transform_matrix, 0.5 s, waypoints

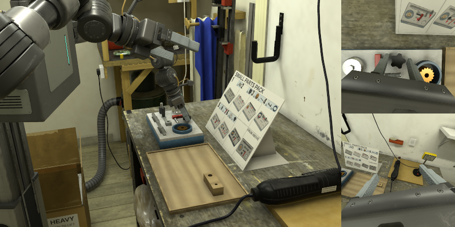R 515 -237 534, 82 37 -43, 53 -78 34, 110. L 506 473 73, 41 4 -91, 9 -100 0, 49. Camera 549 -1079 722, -7 92 -38, 100 6 -4
right matrix: 0.204 0.530 0.823 0.515 0.509 -0.776 0.374 -0.237 0.836 0.342 -0.428 0.534; gripper: 0.110
left matrix: 0.910 0.088 0.406 0.506 0.080 -0.996 0.038 0.473 0.408 -0.002 -0.913 0.073; gripper: 0.049

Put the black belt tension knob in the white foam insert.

right matrix: 0.204 0.530 0.823 0.515 0.508 -0.776 0.373 -0.237 0.836 0.342 -0.428 0.534
left matrix: 0.909 0.089 0.407 0.496 0.080 -0.996 0.039 0.467 0.408 -0.003 -0.913 0.168; gripper: 0.090
